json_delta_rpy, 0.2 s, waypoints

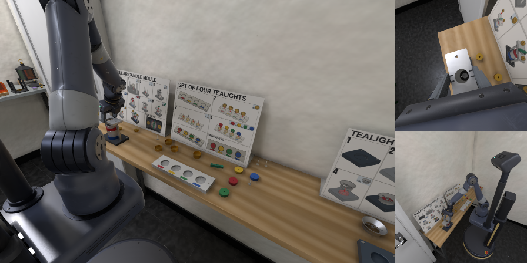R 364 357 124, 1 50 -87, 100 0 2, 56. Base. Camera -91 -452 535, 73 46 -51, 54 -84 1

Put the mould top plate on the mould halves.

{"arm": {"position": {"x": -0.1, "y": -0.7, "z": -5.5}, "rotation": {"roll": 0.1, "pitch": -0.2, "yaw": 0.1}, "grip": 0.42}}
